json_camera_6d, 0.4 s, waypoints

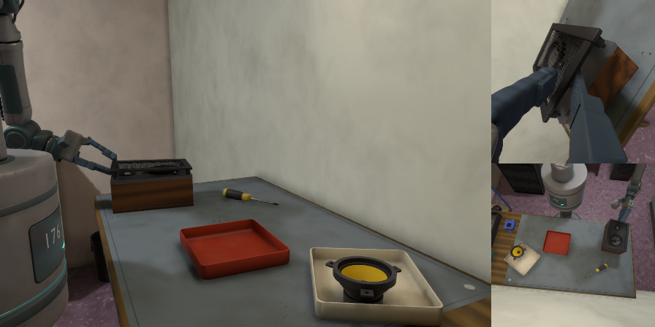R -394 15 1126, 89 38 23, -35 92 -18, 24. Base. Camera 1140, -2 -98 -19
{"arm": {"position": [-0.394, 0.015, 1.126], "rotation": [0.282, -0.081, -0.956, -0.346, 0.921, -0.179], "gripper": 0.024}, "base": [0.000, 0.000, 0.000]}

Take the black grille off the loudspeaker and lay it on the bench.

{"arm": {"position": [-0.389, 0.013, 1.123], "rotation": [0.307, 0.148, -0.940, -0.358, 0.933, 0.030], "gripper": 0.024}, "base": [0.000, 0.000, 0.000]}
